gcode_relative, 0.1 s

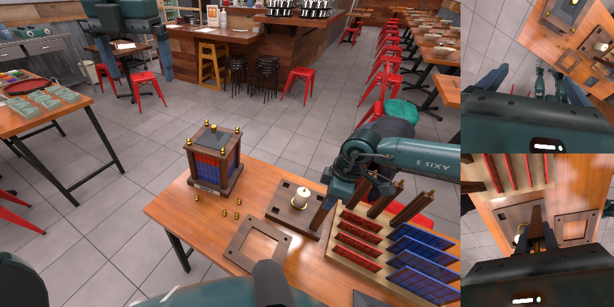R 471 -210 177, 0 0 -100, -95 32 0, 24. L 476 263 510, 0 0 -100, 0 -100 0, 110. Base. Camera 112 14 646, 74 13 -66, 17 -99 0

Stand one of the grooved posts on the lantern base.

T1 G91 G1 X0.0 Y-0.1 Z-5.3 A0.0 B0.0 C0.0 S0.4
